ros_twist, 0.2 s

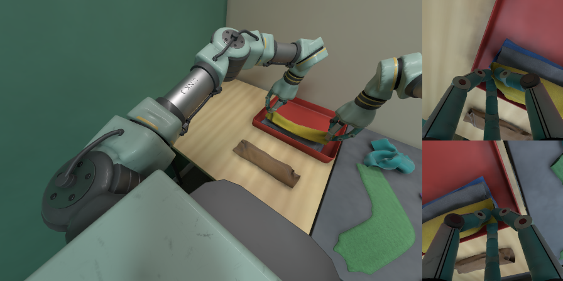R 641 -78 80, 0 0 -100, -83 -55 0, 3, tips 0 -11 146, 7 2 147, -9 4 147. L 651 171 82, 4 21 -98, 79 -61 -10, 1, tips 0 11 147, 5 -5 148, -5 -5 148. Base. Camera 87 49 481, 49 41 -77, 64 -77 0

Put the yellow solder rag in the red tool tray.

right_twist: {linear: {x: 0.000, y: 0.000, z: -0.006}, angular: {x: 0.00, y: 0.00, z: 0.00}}
right_gripper: {position: 0.003}
right_thumb: {thumb_x: 0.000, thumb_y: 0.000, thumb_z: 0.000}
right_index: {index_x: 0.000, index_y: 0.000, index_z: 0.000}
right_middle: {middle_x: 0.000, middle_y: 0.000, middle_z: 0.000}
left_twist: {linear: {x: -0.001, y: -0.001, z: -0.005}, angular: {x: 0.00, y: 0.00, z: 0.00}}
left_gripper: {position: 0.007}
left_thumb: {thumb_x: 0.000, thumb_y: 0.000, thumb_z: 0.000}
left_index: {index_x: 0.000, index_y: 0.000, index_z: 0.000}
left_middle: {middle_x: 0.000, middle_y: 0.000, middle_z: 0.000}
cmd_vel: {linear: {x: 0.000, y: 0.000}, angular: {z: 0.00}}
